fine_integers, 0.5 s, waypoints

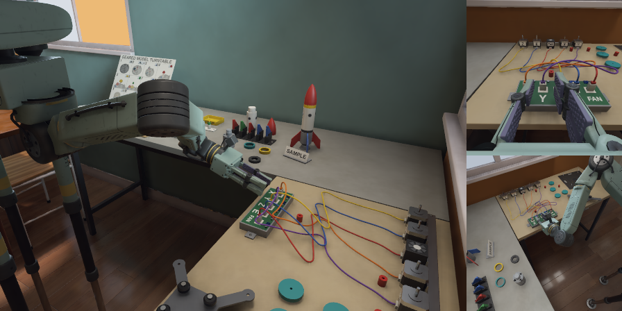R 734 123 70, 89 -34 -30, -35 -94 1, 34. Base. Camera 766 -619 502, -14 89 -43, 99 16 1
73361,12270,6953,23371,-4219,17068,3426,0,0,0

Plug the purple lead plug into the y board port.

69909,12332,11553,26434,-4869,12895,10013,32,-40,-1
